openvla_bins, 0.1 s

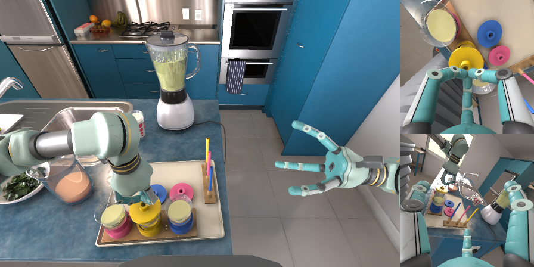R 210 61 447, -98 -14 15, 21 -67 71, 142, tips 0 -82 146, 71 41 147, -71 41 146. L -155 173 510, 0 73 69, 1 -69 73, 0, tips 0 10 138, 7 -3 136, -6 -3 136. Base. Head 0 43. Camera 643, 0 -73 -68

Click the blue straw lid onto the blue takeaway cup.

128 128 128 128 128 128 255 128 128 128 128 128 128 128 128 128 127 116 139 128 128 128 81 128 128 128 128 128 128 128 128 128 128 128 128 128 128
